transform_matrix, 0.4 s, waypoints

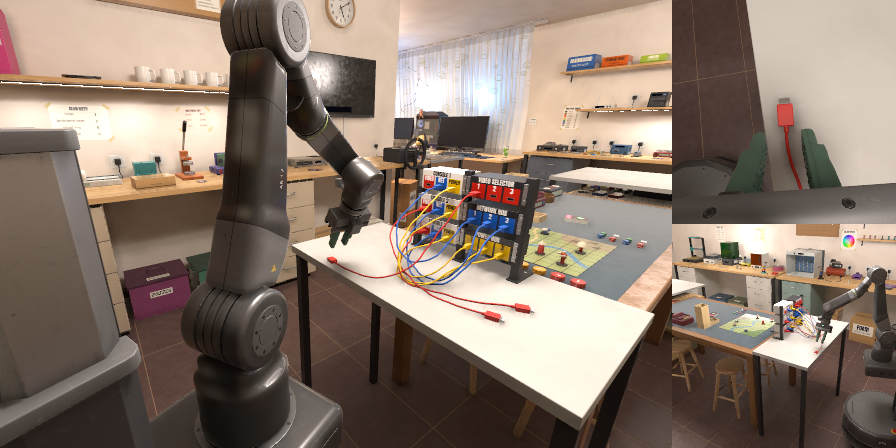R 498 115 78, 20 46 -87, 92 -39 0, 31. Base. Camera -196 -368 399, 78 55 -30, 58 -82 0
matrix: 0.340 0.920 0.198 0.498 0.797 -0.393 0.459 0.115 0.500 0.001 -0.866 0.078; gripper: 0.031
base: 0.000 0.000 0.000

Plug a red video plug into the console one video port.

matrix: 0.340 0.919 0.197 0.514 0.797 -0.393 0.459 0.148 0.500 0.001 -0.866 0.017
